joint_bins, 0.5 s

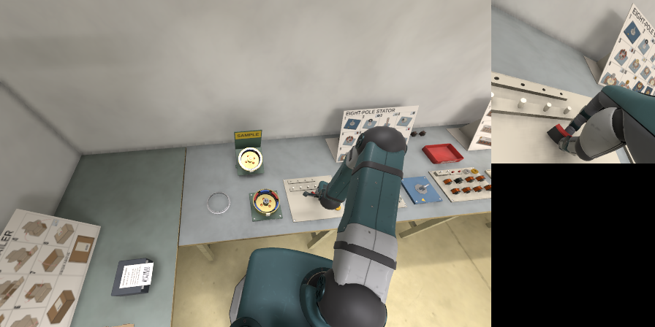R joints 9 68 114 -42 9, 537 -51 838, 7 8 -99, 96 -27 5, 0, tips 15 38 125, 16 56 126, 7 45 63. Torso joints 817. Base. Head 14 55. Camera 10 190 1758, 56 14 -82, 24 -97 0

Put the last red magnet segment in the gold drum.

118 102 156 126 126 0 128 128 128 128 128 128 128 128 128 128 128 128 128 128 128
